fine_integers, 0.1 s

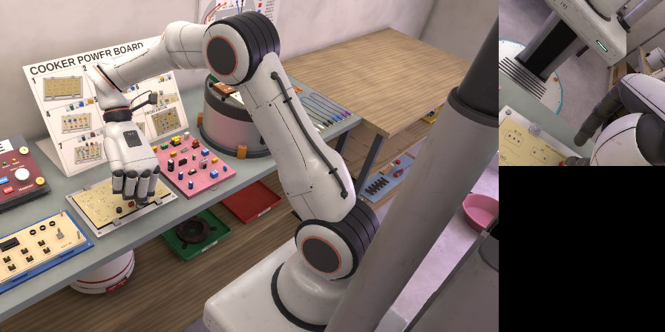R 525 119 45, -3 17 -98, -100 6 4, 6, tips 22 46 177, 22 86 179, 9 62 105, -14 57 93, -30 55 84. Base. Camera -111 488 780, 49 -60 -64, -69 -71 15
52475,11888,4512,-20833,22122,2216,643,2242,4625,17698,2222,8608,17859,871,6190,10512,-1364,5726,9335,-3027,5514,8441,0,0,0

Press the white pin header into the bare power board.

53268,10327,5728,-20893,22198,2169,2,2142,5125,17598,2222,8108,17758,871,6190,10412,-1464,5726,9235,-3027,5514,8341,2,-3,0
